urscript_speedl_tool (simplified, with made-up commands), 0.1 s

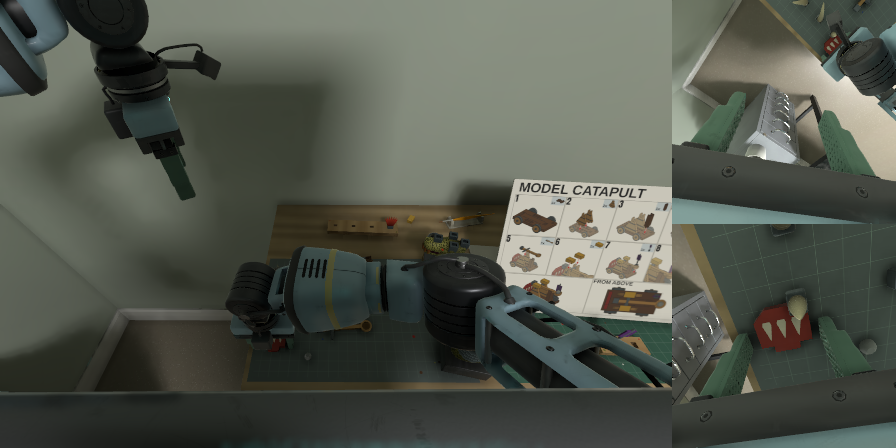R -133 629 247, 0 100 0, 100 0 1, 65. L -228 271 353, -1 100 0, 47 0 -88, 72. Base. Camera 643, 0 73 68, 100 0 0

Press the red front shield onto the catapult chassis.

right: speedl(in_tool([0.000, 0.000, 0.000, 0.00, 0.00, 0.00]), a=5)
right: rq_move(104)
left: speedl(in_tool([0.000, 0.000, 0.000, 0.00, 0.00, 0.00]), a=5)
left: rq_move(89)
set_base([0.000, 0.000, 0.00])
